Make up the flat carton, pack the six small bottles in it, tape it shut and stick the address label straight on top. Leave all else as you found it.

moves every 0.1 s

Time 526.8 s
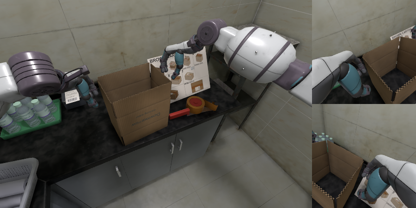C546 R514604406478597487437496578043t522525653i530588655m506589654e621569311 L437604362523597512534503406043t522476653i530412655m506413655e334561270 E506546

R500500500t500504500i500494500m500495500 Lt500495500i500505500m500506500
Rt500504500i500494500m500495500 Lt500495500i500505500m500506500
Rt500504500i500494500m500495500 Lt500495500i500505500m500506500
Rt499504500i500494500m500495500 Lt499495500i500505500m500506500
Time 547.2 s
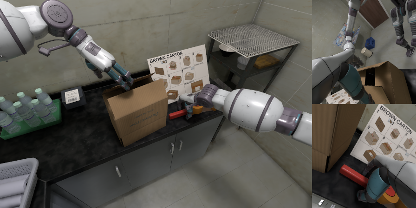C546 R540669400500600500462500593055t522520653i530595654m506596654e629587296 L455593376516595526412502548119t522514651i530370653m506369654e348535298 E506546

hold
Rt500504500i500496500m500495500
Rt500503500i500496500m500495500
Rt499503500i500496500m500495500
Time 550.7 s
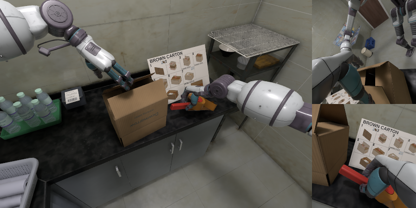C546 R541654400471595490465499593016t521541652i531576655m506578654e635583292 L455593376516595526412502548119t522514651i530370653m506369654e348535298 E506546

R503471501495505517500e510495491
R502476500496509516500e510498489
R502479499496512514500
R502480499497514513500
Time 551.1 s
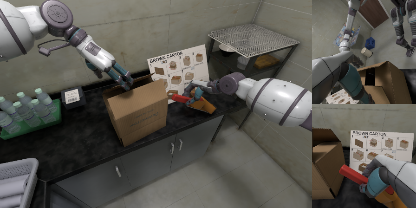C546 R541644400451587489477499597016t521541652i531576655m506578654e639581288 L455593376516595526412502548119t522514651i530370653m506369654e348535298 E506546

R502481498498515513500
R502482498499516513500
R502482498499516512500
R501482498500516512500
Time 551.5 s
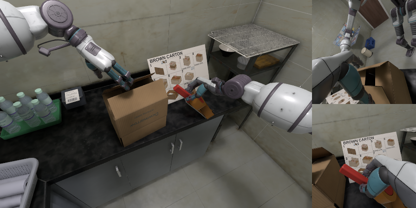C546 R541637400437578498496499600016t522541652i531576655m506578654e643583282 L455593376516595526412502548119t522514651i530370653m506369654e348535298 E506546

R501483497501516511500
R500483497501515511500
R501482498502515511500
R501482498503516511500
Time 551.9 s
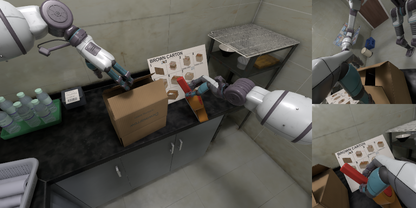C546 R541629400426565516520499598016t522541652i531576655m506578654e646588275 L455593376516595526412502548119t522514651i530370653m506369654e348535298 E506546

R500482497503516511500e497528480
R499482497504516511500e493532481
R500481498504516511500e489535481
R500483497505516511500e484540481
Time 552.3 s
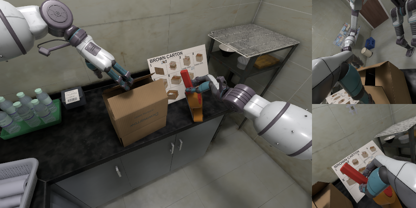C546 R540622400422552535541500591016t522541652i530576655m506577654e643600266 L455593376516595526412502548119t522514651i530370653m506369654e348535298 E506546

R499482497506516510500e480542482
R498484497506516510500
R498482498507516510500
R498482498507516509500
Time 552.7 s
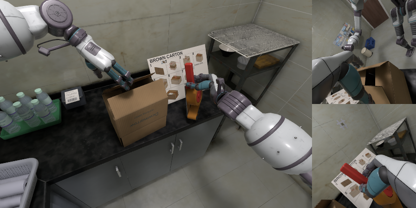C546 R540615399425539553558500582016t522541652i530576655m506577654e635616259 L455592376516595526412502548119t522514651i530370653m506369654e348535298 E506546

R498483498508517509500
R498483498508517509500t504529489i499475490e455544489
R497484498509516508500e452542491
R497482500509516508500e450538495
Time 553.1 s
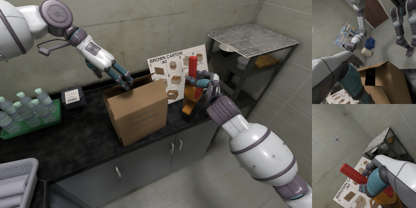C546 R540606400436522574576500565016t523540652i531576655m506577654e619633255 L455592376516595526412502548119t522514651i530370653m506369654e348535298 E506546

R496483502507515508500
R495476511504512511500
R492471519500509514500
R491466528497505516500e464501539
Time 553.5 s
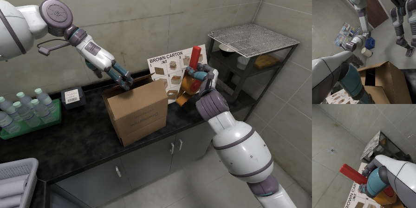C546 R539596405446510584584512553016t523540653i532576655m506576653e601643259 L455592376516595526412502548119t522514651i530370653m506369654e348535298 E506546

R491464532495503517500e470492546
R492462534495502518500e472487548
R491466531494502517500e471487544
R493472524495501514500
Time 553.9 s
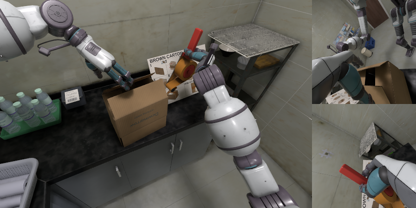C546 R536583417447504585580533549016t523540653i532575655m506576653e589639276 L455593376516595526412502548119t522514651i530370653m506369654e348535298 E506546

R495479516497501509500
R498490508498501505500
hold
hold
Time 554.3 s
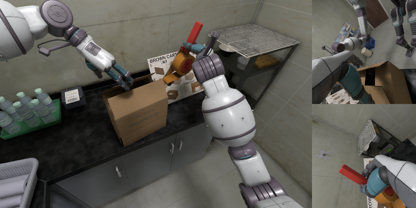C546 R535578421447502585578542547016t522540653i532575655m506577653e584637283 L455593376516595526412502548119t522514651i530370653m506369654e348535298 E506546

hold
hold
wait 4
Rt505531488m500490496
L501505497
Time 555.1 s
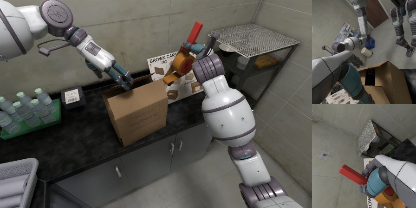C546 R535578421447502585578541547016t522540653i532575655m506577654e584637283 L455593376516595526412502548119t522514651i530370653m506369654e348535298 E506546

L504515491500498500500
L505525488
L504531491
L501527497500499500500
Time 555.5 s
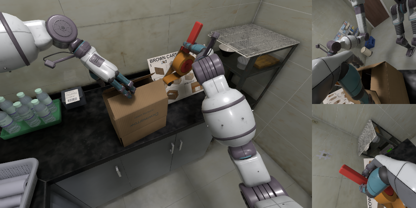C546 R535578421447502585578541547016t522540653i532575655m506577654e584637283 L457603373516595526411502546119t522514651i530370653m506369654e347538297 E506546

L500516499
L500504500
hold
hold
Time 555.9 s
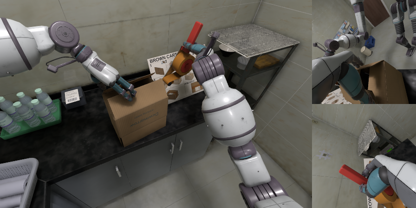C546 R535578421447502585578541547016t522540653i532575655m506577654e584637283 L457605373515595526411502546119t522514651i530370653m506369654e347540297 E506546

R500499500 Lm500501501
L500502500t500490502i500507502e500497500
L499507500t500487502i500511501e500498500
L497512500t500485501i500513501m500501500
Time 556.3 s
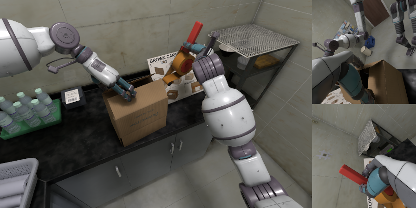C546 R535578422447502585578541547016t522540653i532575655m506577654e584637283 L457606373516595526411502546115t521507653i529376655m506369655e347539297 E506546

L496516500t500498500i500503500
L495518501t500496501i500501501m500503500
L495520501t500496501i500501501m500507500
L496520501500500500500t501491501i501507501
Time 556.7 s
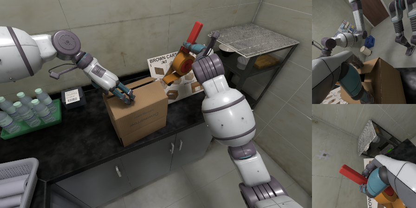C546 R535578422447502585578541547016t522540653i532575655m506577654e584637283 L455612373516595526411502546104t520500654i528377654m506374655e347541297 E506546

L497519501
L498518501t501494500i502507501
L498517500t501493500i502507501m500503500
L498516500t501492500i502509501m500503500
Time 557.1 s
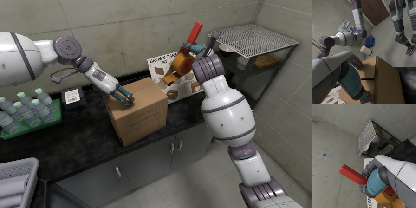C546 R535578422447502585578541547016t522540653i532575655m506577654e584637283 L455616373517595526411503545098t520496653i527379654m506378655e347543297 E506546

Lt502491500i503510501m500504500
Lt502490500i503512501m500504500
Lt502488501i503513502m500504500
Lt503486501i503514502m500504500
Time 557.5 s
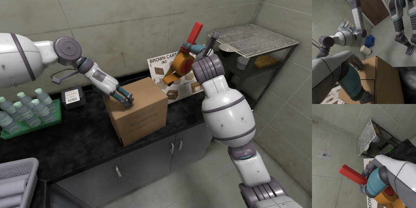C546 R535578422447502585578541547016t522540653i532575655m506577654e584637283 L454616373516595527411502545095t519496653i527380654m506382655e347543297 E506546

Rt506531488i497475490m501490496 Lt503484501i503515502m500504500
Lt503484500
Lt504484500i502514501m500502500
R500501502500500501500i501476490 Lt504485500i502515501m500503500
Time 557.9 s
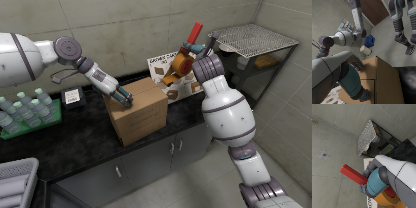C546 R535578422447502585578541547016t521540652i527576655m506576653e584637283 L455616373516595527411502545083t518489653i528385654m506386655e347543297 E506546

R504509504497499505500 Lt504487500i502517500m500504500
R508520507493499510500e500502497 Lt504492501i502513501
R512528510490499514500e499503496 Lt504498501i502509501
R514532511489499516500e498504496 Lt504502501i502505501
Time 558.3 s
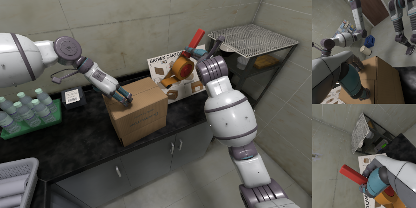C546 R539586424446502584570556544016t522540652i529575655m507577654e583638282 L455616373516595527411503545077t517486654i528390655m506389655e347543297 E506546

R514534511489499517500e497504496 Lt504503500i502503500
R515535511488500517500e498503497 Lt504504500i502502500m500499500
R514534511488500516500 Lt504505500i502501500
R514534511488499516500 Lt504505500i502500500
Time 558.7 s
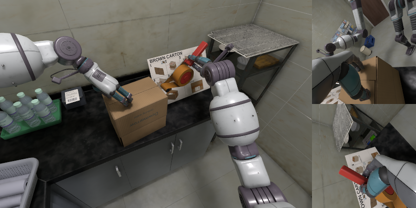C546 R544600428445502583554577534016t520540652i530575654m507577654e582639280 L455616373516595527411503545078t517488653i528390654m506389655e347544297 E506546

R511536509488499517500 Lt504506500m500499500
R508535506488500517500e495503498
R499532501489500516500t509530489e493504497 Lm500499500
R493525497490500514500 Lt504506500
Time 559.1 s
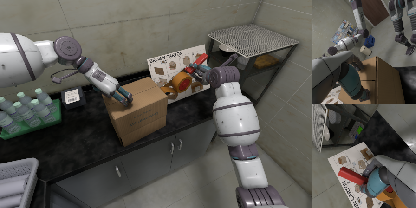C546 R547612429444502583537590523016t519540652i530575654m507578654e580641279 L455616373516595527411503546079t517488653i528391654m506388655e347543297 E506546

R487513494491500513500 Li502499501
R487500494492501511500
R490487496494500508500t511531488
R493481498496500505500
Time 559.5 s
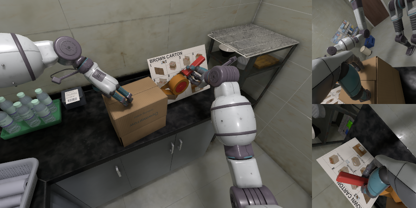C546 R543613427444503583523596513017t515540652i530573654m507581654e575642279 L455616373517595526411503546080t518489653i528391655m506388655e347544297 E506546

R497476500t516531488m499485494
R497475501
R496475500500499499500t518531488i499480491m499484494e504491512
R494476499502499497500e506493510
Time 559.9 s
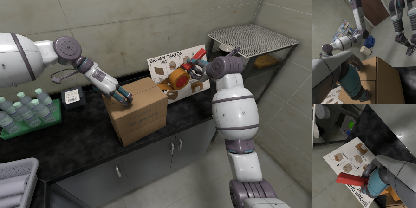C546 R542603426444503583525596513017t515540652i529573654m507581654e575639284 L455616373517595526411503546080t518489653i528391655m506388655e347544297 E506546

R491476496505499492500t519532488e506495505 Le501499502
R487478494507500487500e505498502
R484477493509500485500t520532488i500480492
R484479493510499484500 L498511500500500501500
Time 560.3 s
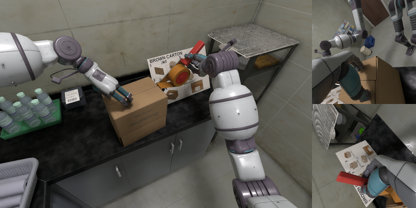C546 R539596424445504583540589522017t516540652i529573654m507581654e578638285 L455616373517595526411503546080t518490653i528391655m506388655e347543297 E506546

R484478493510499484500
R485478493510500484500t520532487
R483480492511500484500
R480482490511499484500e507499499
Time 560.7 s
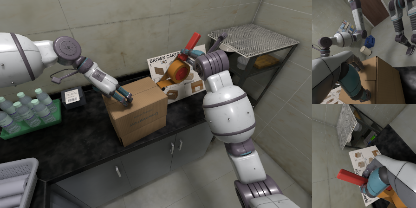C546 R532587420445505584561570536017t519539653i530573654m507579654e580637285 L455616373517595527411503546080t518490653i528391655m506388655e347543297 E506546

R478484488510499484500e506499499
R477483488510500484500e504498500
R477484488510500484500
R477485488510499484500
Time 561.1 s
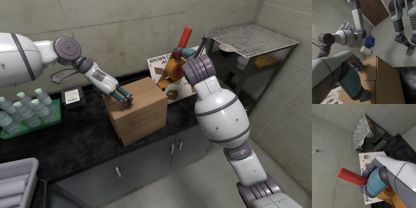C546 R524580415447505584576548545016t520539653i530574654m506578654e582637285 L455616373517595527411503546080t518490653i528391655m506388655e347543297 E506546

R477486488510499484500
R476487488511499484500t518533487i499478491m500488495e504499501
R475490487511500484500e504499500
R475494487510500483500
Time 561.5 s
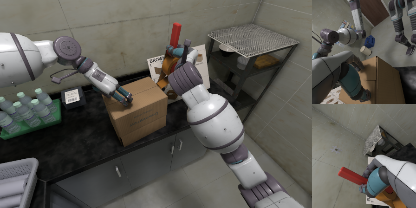C546 R516576411447505585583525550016t521539653i528574654m506577654e584636285 L455616373517595527411503546080t518490653i528391655m506388655e347543297 E506546

R475496487510499484500
R475497487510499484500
R474497486510499484500e503501498
R474497486510499484500e503499500
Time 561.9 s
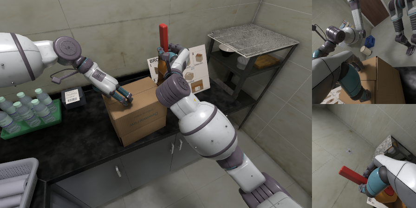C546 R506574404448506585585493552016t524538653i527574654m506576653e584636284 L455616373517595527411503546080t518490653i528391655m506388655e347543297 E506546

R475498486509499485500t513534486i501479491m500491496e502499501
R476499487508500487500
R477499488506500490500e496501501
R477500489504500494500e493501501
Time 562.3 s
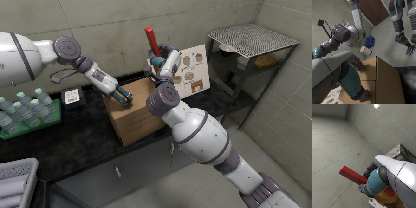C546 R498573399450505586582473550016t524539653i528574654m506576653e584636284 L455616373517595527411503546080t518490653i528391655m506388655e347543297 E506546

R478500488e489503500
R477502488501500500500e484506499
R477502488e482507499
R476502488e480507499
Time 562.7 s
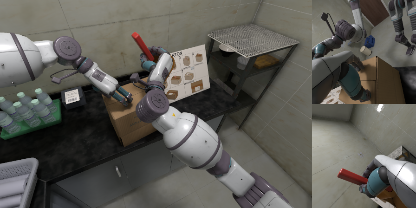C546 R489574394450504587582469549017t521539653i528574654m506578654e580638284 L455616373517595527411503546080t518490653i528391655m506388655e347543297 E506546

R476502487e478507499
R474503486e477507498
R471503485e474507498
R468502484i501480492m500485495e472506499
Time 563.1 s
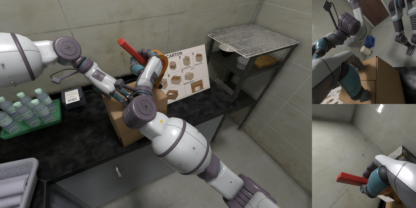C546 R480573388450504587581468548018t518539653i528573654m506581654e572640284 L455616373517595527411503546080t518490653i528391655m506388655e347543297 E506546

R469504485e472506498
R475505488e476506497
R485504494e484504498
R494504499e491503498
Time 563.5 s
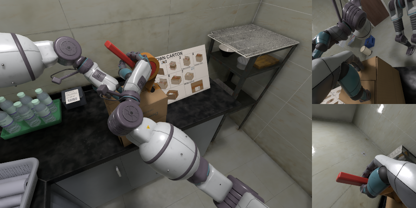C546 R470573382450504587581468548018t518539653i529573654m506581654e564642284 L455616373517595527411503546080t518490653i528391655m506388655e347543298 E506546

R499504502498500503500t520533486m500484494e496502499
hold
hold
L499503501i502498500m500499500
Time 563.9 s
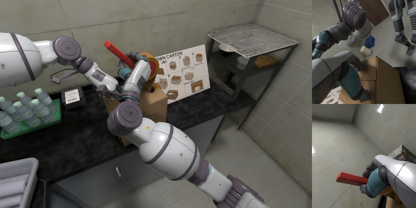C546 R470573382450504586581468548018t519539653i529573654m506581654e564642284 L455616373517595527411503546080t518490653i528391655m506388655e347543297 E506546

L498496504499501501500t504506500
L493491515497501498500t503506500i502497500
L486488528494501494500t501504500e507500509
R500504502 L477495540490500491500e512506515
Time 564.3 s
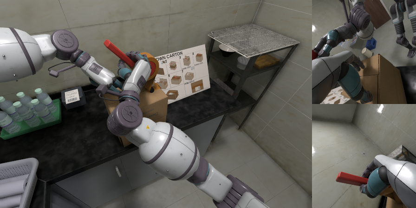C546 R470573382450504586581468548018t519539653i529573654m506581654e564642284 L451612380522595521412510546089t521496653i530387655m506387654e348543299 E506546

L472504547488500489500e519513523
L472514549488500488500e524520528
L475518545489500489500
L483521530493500493500
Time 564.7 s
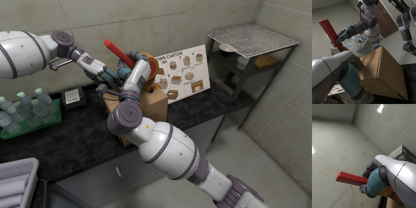C546 R470573382450504586581468548018t520539653i529573654m506580654e564641283 L442616395536593507415529544090t521497653i530387655m506387654e357550309 E506546

L492521514e511521509
L499518503e503517501
L500515499500499501500e501511500
L500510500
